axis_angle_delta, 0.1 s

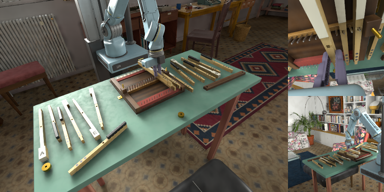R 552 27 87, 15 -1 -99, 1 100 -1, 11. Base. Camera 1089 -361 479, -68 37 -63, 53 85 -8

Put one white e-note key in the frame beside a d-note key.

position: 0.0 0.0 -0.3; gripper: 0.0
base: 0.0 0.0 0.0
